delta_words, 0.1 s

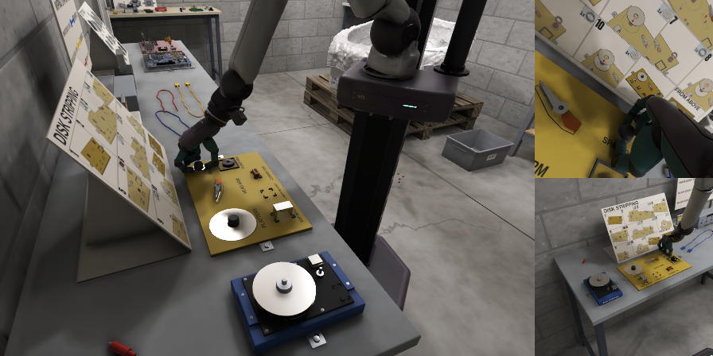R -167 447 681, 0 100 0, -93 0 -37, 16, tips 17 25 107, 18 67 108, 6 45 64, -10 41 57, -22 41 52. Base. Camera 451, 1 56 83, 100 -2 0

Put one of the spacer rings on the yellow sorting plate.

R down 1 close 2t500501500i500498499m500500500r500499501l501499501 B500500500
